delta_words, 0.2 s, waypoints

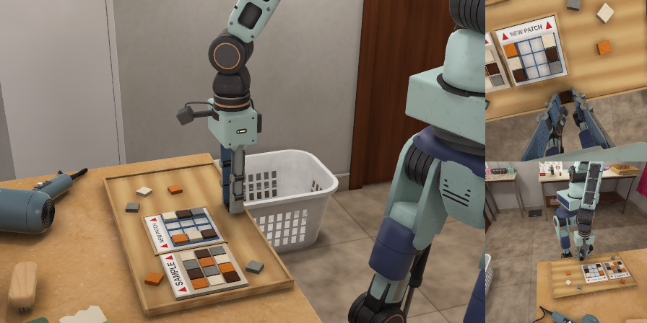R -17 616 1098, 0 100 0, -36 0 93, 31. Base. Camera 653, 0 44 90, 100 0 0

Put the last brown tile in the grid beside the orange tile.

R right 0 tipaway 0 close 11 B500499500
